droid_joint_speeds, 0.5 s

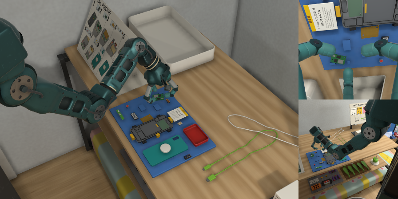R joints 6 31 83 -34 -92 -127, 563 -117 103, -1 0 -100, -38 92 0, 46, tips 0 -32 137, 27 16 136, -27 16 136. Torso joints 697. Base. Camera -262 -603 1041, 60 38 -70, 49 -87 -5

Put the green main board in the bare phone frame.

[-0.05, 0.24, -0.90, 0.42, 1.04, -0.61, 0.68, 0.000, 0.000, 0.000, 0.000, 0.000, 0.000, 0.000, 0.000, 0.000, 0.000, 0.000, 0.000, 0.000]
